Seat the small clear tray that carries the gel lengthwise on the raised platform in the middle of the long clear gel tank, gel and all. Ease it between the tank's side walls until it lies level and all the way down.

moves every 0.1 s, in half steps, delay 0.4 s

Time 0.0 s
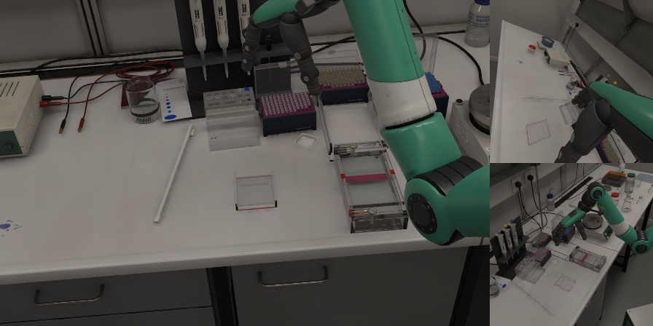C540 R503633468500600500425500566119t521486652i530630654m506630655

hold
R495502503500498500500t500506501i500494501m500494500
R486508506500496500500t500510501i500490501m500489500
R476520509500488500500t500511503i500493502m500495500
R467536513500480500500t500502500i500499500m500499500
R464552514500474500500t500501500m500499500
R465564512500468500500t500514501i500491501m500494500
R471568512501464503500t500499499i500500499m500498500
R476568509501462503500t500503500i500498500m500498500
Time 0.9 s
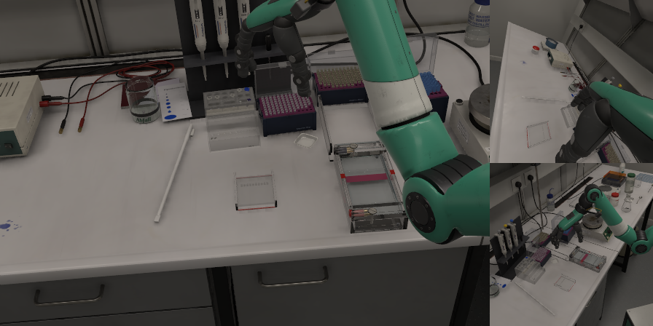C540 R499637469500600500421500561105t521496654i530621656m506622655

R481568509499462502500t500514500i500491500m500494500
R483568507499464502500t500496499i500501499m500501500
R487570507502466501500i500505499m500502500
R488570505502466501500
R490566505499470502500m500501500
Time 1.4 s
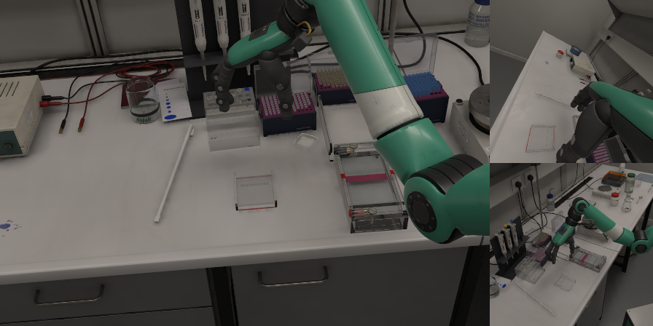C540 R490654472500600500405500532096t521501654i530617655m506619655

R492558504499476502500t500499500
R496546501502482501500
R498532499502490501500
R498516499500496500500
hold
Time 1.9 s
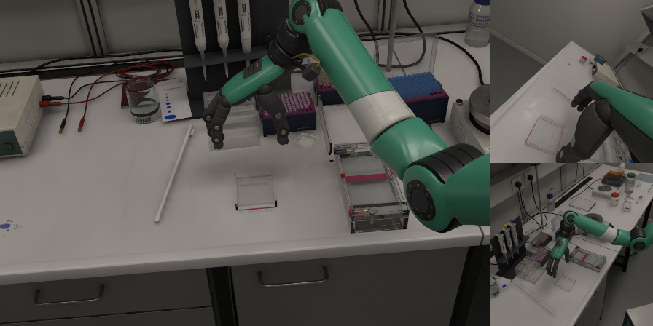C540 R487673474500600500400500501102t521497653i530619655m506619655

R500500500
hold
hold
hold
R499506496
R501514490
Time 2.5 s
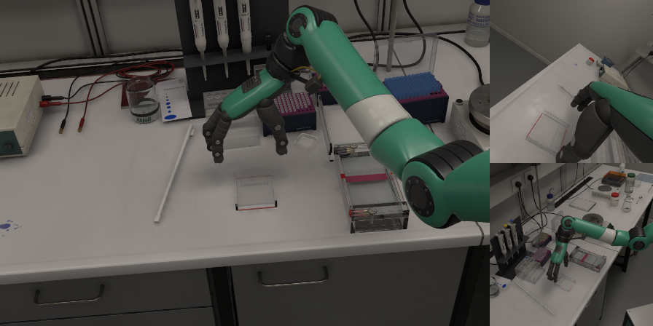C540 R486680474500600500400500494102t521497653i530619655m506619655

R502528482
R503538476
R503546478
R501548484
R500540492
R501530498
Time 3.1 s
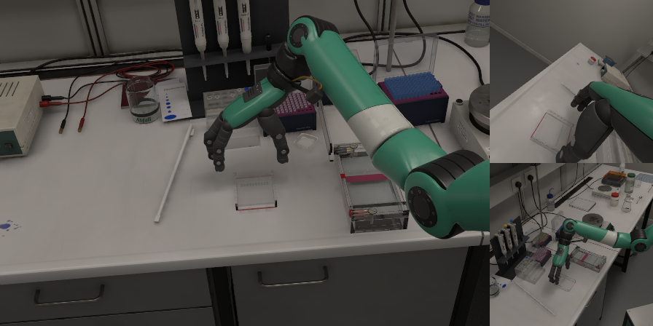C540 R487683472500600500400500494102t521497653i530619655m506619655

R501520498
R501512498
R500506500
hold
hold
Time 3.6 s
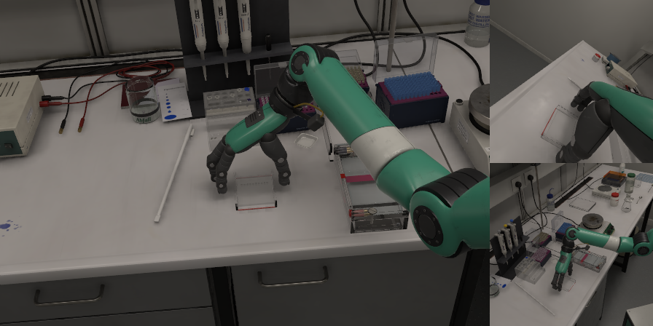C540 R487695468500600500400500494102t521497653i530619655m506619655

hold
Rt500506500i500494500m500495500
Rt500511500i500489500m500489500
Rt500512500i500488500m500488500
Rt500511500i500488500m500488500
Rt500511500i500488500m500488500
Rt500501500i500499500m500501500
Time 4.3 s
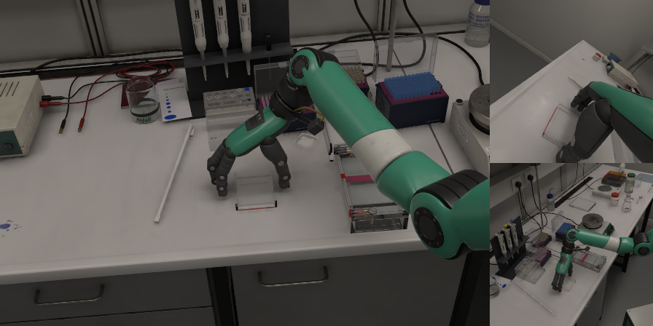C540 R487696468500600500400500494099t521498653i530618655m506618655

Rt500505500i500499500m500502499
Rt500509500i500499500m500501499
Rt500508500i500497500m500498500
Ri500495500m500496500
Ri500494500
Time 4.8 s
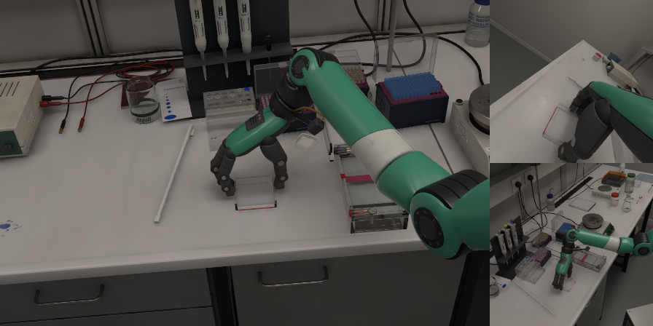C540 R487696468500600500400500494078t521507653i530605655m506605655

hold
Rt501507500
R500496500
R500488500
R500474500
R500458500
R510444501
R525434500
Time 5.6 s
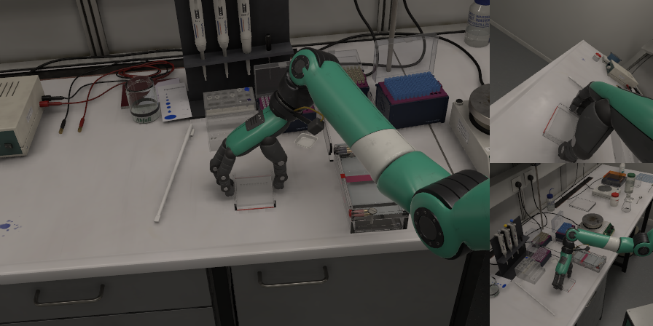C540 R487696468500600500400500494077t522509653i530606655m506606655

R551442499
R580464500500500500500
R594486500
R590496499
R578502499
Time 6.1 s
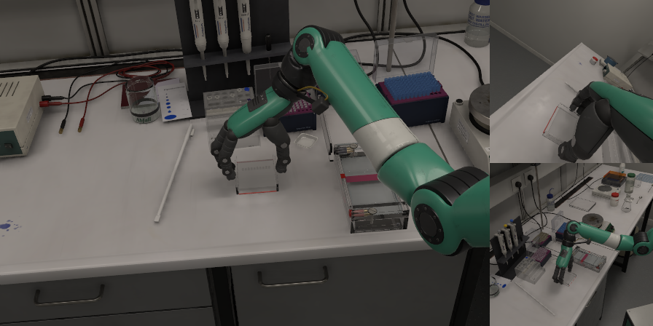C540 R490684468500600500400500494077t522509653i530606655m506606655

R565502499
R548502500
R529500501
R515500500
R506500500
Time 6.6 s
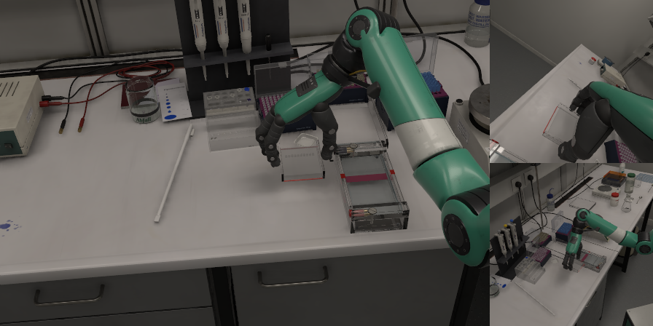C540 R512679468499600501400499494077t522509653i530606655m506606655

hold
hold
R507500498
R516500497t499508500
R529502494
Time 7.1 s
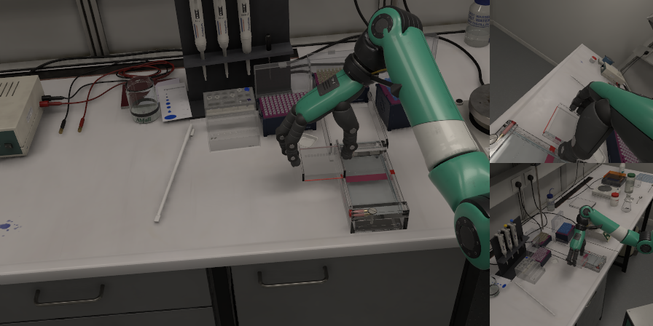C540 R520679468500600500400500494077t522509653i530606655m506606655

R542506492
R557508491
R566508489
R562506490
R554508490
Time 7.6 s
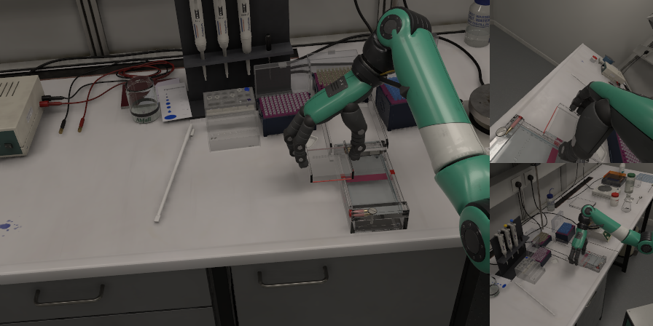C540 R525679467500600500400500494077t521509653i530606655m506606655

R538514493
R522518496499502497500
R509518499
R503514499
R500510500
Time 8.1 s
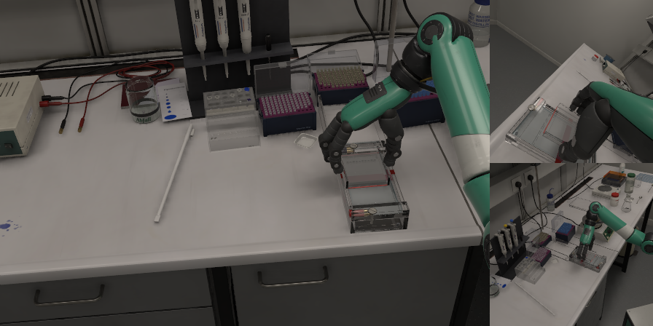C540 R541682464499600501400499494077t521509653i530606655m506606655

R500508500
R500506500
R500506500
R500504500
R500502500
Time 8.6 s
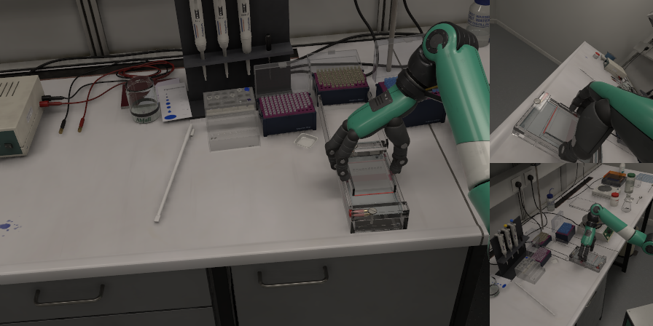C540 R543686464500600500400500495077t521509653i530606655m506606655

Rt501507500
R500500500
hold
hold
Rt500504500i500498500m500499500
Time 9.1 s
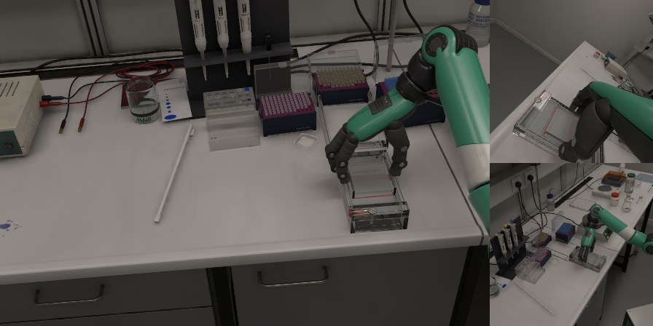C540 R543687464501600500400501495077t521509653i530606655m506606655

Rt499500500i500499500m500499500
Rt500499500i500501500m500501500
Rt500499500i500502500m500502500
Rt500498500i500503500m500503500
Rt500497500i500504500m500504500
Rt500492500i500509500m500509500
Rt500491500i500510500m500510500
hold
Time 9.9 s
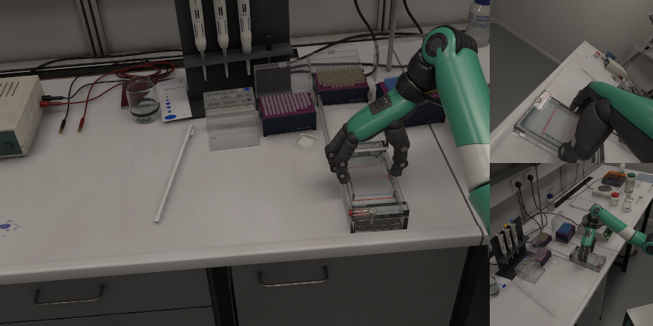C540 R543688464501600500400501495080t521507653i530607655m506607655

hold
hold
hold
R500496500
R500488500
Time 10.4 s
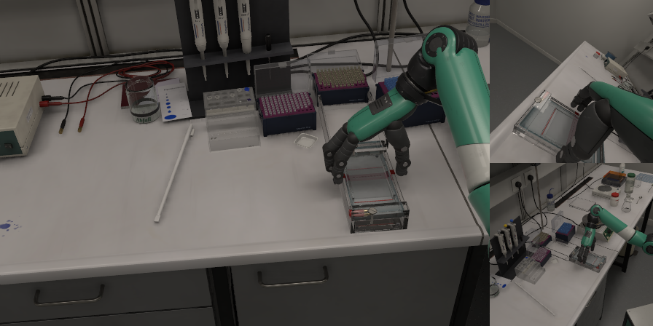C540 R543688464501600500400501495102t521497653i530619655m506619655

R499472502502500501500
R499454502505500504500
R500440506511500505500
R501434517519500506500
R501440523519500506500
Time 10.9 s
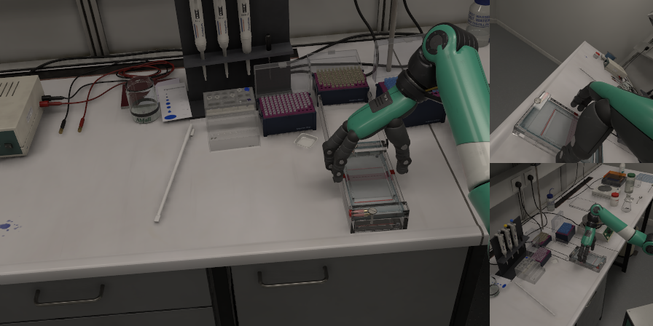C540 R543686464500600500400500495103t521496653i530619655m506619655

R501450523515500507500
R500464519511500505500
R500478513508498502500
R500490508
R499496502
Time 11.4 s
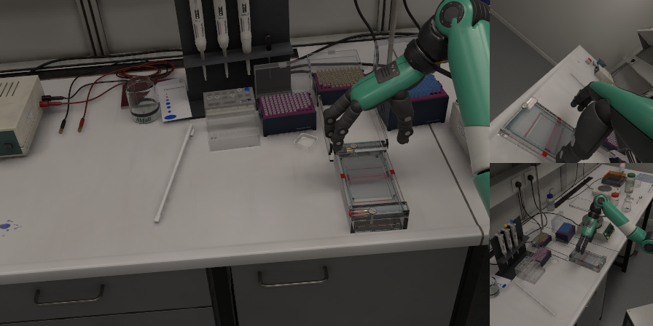C540 R543669469495599514400496495103t521496653i530619655m506619655

hold
hold
hold
hold
hold
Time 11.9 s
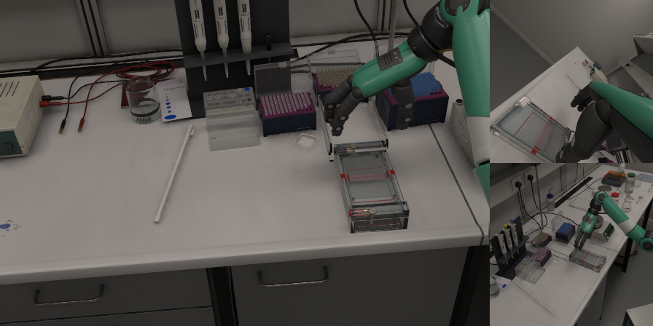C540 R543665471493598519400494494103t521496653i530619655m506619655

hold
hold
hold
hold
hold
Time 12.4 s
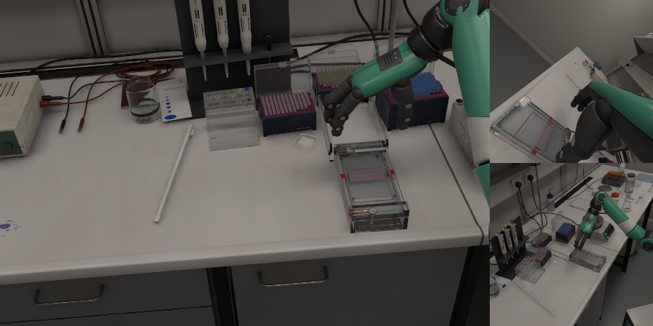C540 R543665471493598519400494494103t521496653i530619655m506619655

hold
hold
hold
hold
hold
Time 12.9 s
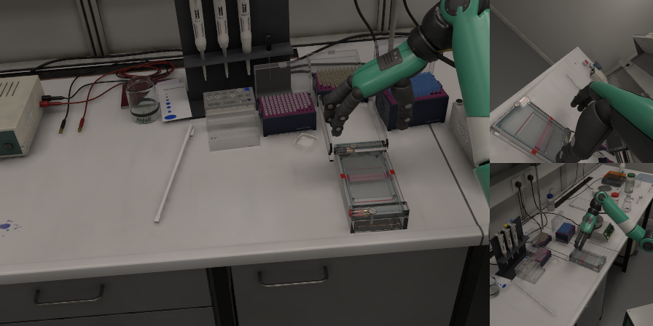C540 R543665471493598518400494494103t521496653i530619655m506619655

done
